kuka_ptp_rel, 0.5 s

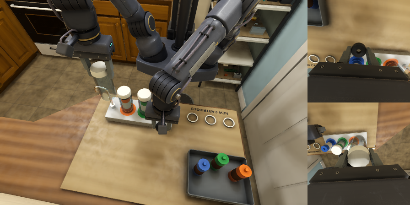R joints 10 22 27 76 -29 90 -164, 486 -236 316, 0 0 -100, 3 -100 0, 57. L joints -30 56 -5 69 -16 65 36, 540 -27 126, 1 0 -100, 2 -100 0, 42. Torso joints 524. Base. Camera 814 -12 660, -58 -9 -81, -17 98 1

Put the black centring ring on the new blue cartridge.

R: PTP_REL {A1 -0.02, A2 0.08, A3 -0.01, A4 -0.09, A5 -0.03, A6 0.03, A7 -0.01}
R: GRIP(46.6)
L: PTP_REL {A1 -7.01, A2 -13.61, A3 0.25, A4 15.87, A5 0.24, A6 -0.29, A7 6.62}
L: GRIP(32.4)
